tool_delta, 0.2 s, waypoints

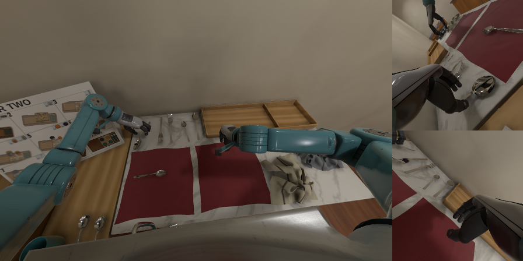R 120 475 292, 0 100 0, -11 0 99, 30, tips 15 24 124, 21 69 126, 4 69 125. L -276 524 388, 0 99 14, -100 0 -3, 35, tips 15 -22 124, 21 -72 125, 4 -72 125. Base. Camera 1402, 0 79 61, 100 0 0

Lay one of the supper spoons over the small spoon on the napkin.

R500500500500500500501t500500500i500500500m500500500 L503500493500500500506t500502500i500498500m500498500 B500500500
